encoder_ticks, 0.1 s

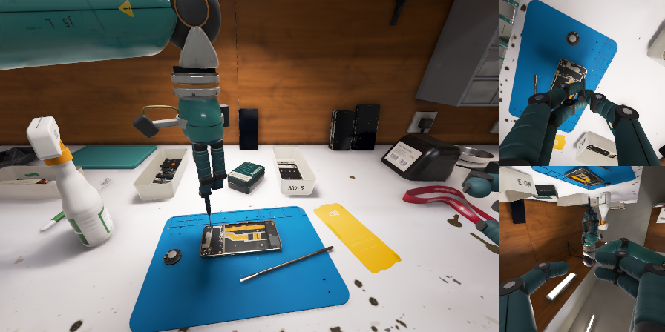R joints -15 49 3 120 -40 44 -5, 338 -223 932, 50 87 0, -87 50 -1, 33, tips 0 -26 130, 12 25 131, -12 24 131. L joints 76 36 -60 94 -109 97 97, 465 68 864, 1 2 -100, 89 46 1, 0, tips 0 9 145, 12 -7 147, -12 2 144. Torso joints 470. Base. Head -1 29. Camera 198 -1 1047, 88 -1 -48, -1 -100 0
1883,2610,2078,3409,1590,2547,1986,33,0,-26,130,12,25,131,-12,24,131,2907,2456,1370,3121,811,3146,3149,0,0,9,145,12,-7,147,-12,2,144,470,0,0,2048,2041,2372

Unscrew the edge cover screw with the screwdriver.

1883,2610,2079,3409,1591,2547,1986,34,0,-26,130,12,25,131,-12,25,131,2892,2447,1393,3114,798,3159,3353,0,0,-2,140,12,11,137,-12,6,142,470,0,0,2048,2041,2370
